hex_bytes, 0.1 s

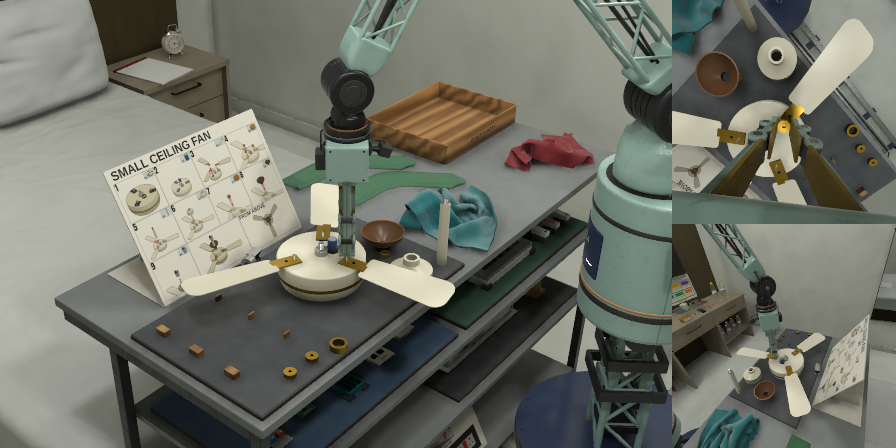R 23 951 1533, 1 100 1, -1 1 -100, 23. Base. Camera 1885, 0 51 86, 100 0 0

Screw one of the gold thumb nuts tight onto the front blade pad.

7FA80080E800800800F1E800800800
